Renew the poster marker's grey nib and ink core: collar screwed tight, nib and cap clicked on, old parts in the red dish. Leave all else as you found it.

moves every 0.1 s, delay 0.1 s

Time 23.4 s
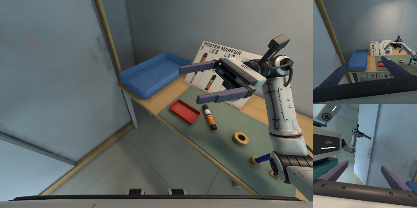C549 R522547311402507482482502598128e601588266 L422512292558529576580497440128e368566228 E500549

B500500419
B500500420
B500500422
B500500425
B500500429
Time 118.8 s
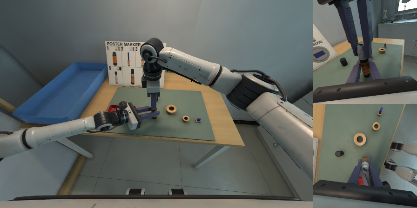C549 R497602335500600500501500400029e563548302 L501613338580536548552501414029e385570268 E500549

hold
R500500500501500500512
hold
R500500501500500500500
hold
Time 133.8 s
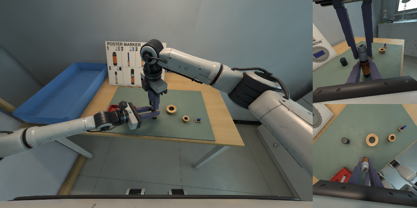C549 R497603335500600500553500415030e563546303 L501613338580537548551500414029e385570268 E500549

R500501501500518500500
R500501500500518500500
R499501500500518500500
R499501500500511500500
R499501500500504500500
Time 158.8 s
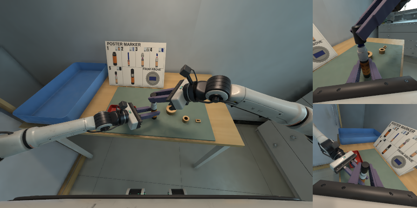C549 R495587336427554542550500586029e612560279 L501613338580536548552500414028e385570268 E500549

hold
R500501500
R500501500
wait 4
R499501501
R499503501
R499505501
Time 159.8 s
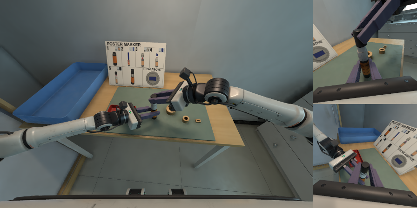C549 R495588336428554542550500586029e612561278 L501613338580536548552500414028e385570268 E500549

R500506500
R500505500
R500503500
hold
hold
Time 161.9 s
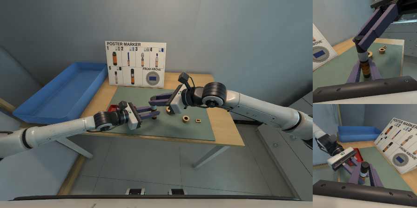C549 R495592336428555542550500587029e612563277 L501613338580536548552500414028e385570268 E500549

R500500500 L499501499499500501532
hold
L500501500
hold
hold
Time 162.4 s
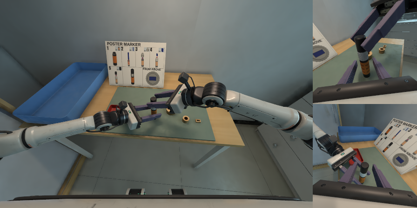C549 R495592336427555542550500587060e612563277 L501613338580537548552499414060e385569268 E500549

hold
R502500499 L499499499
R510493494 L491496495
R519484489 L481493490
R527478487 L476490486
R531475488 L476488486
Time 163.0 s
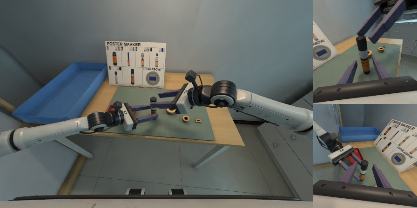C549 R500588333428555542550500586060e616561274 L495611335579538548552500414060e381566266 E500549

R534474489e527474474 L477479490
R534475491 L478470495
R521484495 L481469497
R507495499 L484472498
R500500501500500500500 L489481500
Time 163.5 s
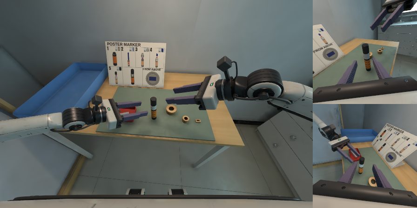C549 R515577329428555542550500587060e628550262 L483598331579538548552500414060e372550260 E500549

L495492500
hold
hold
hold
hold
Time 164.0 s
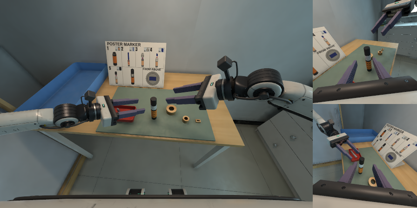C549 R515577329428555542550500586060e628550262 L481594331580538548552500414060e370541259 E500549

hold
hold
hold
hold
hold
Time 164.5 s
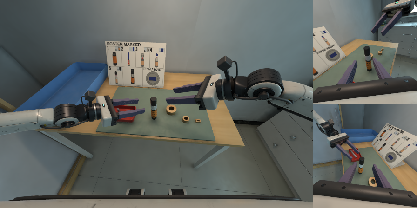C549 R515577329428555542550500586060e628550262 L482594331580538548552500414060e370541259 E500549

done
